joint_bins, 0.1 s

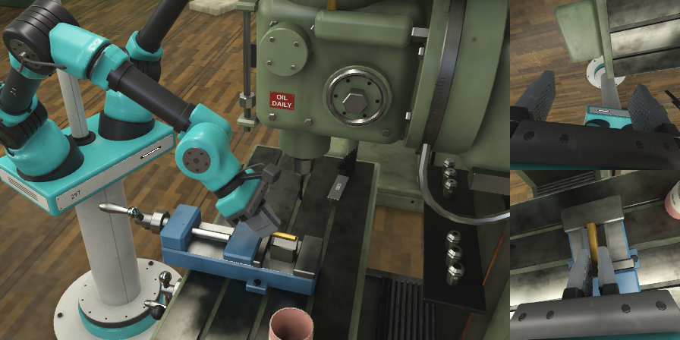R joints -10 43 83 -32 18 -169, 835 -165 106, 63 22 -74, 33 -95 0, 11. L joints -10 30 75 -20 79 15, 665 283 237, 0 0 -100, 0 -100 0, 94. Camera 1250 -742 726, -50 65 -57, 79 61 0

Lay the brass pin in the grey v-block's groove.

129 129 131 117 125 140 0 128 128 128 128 128 128 255
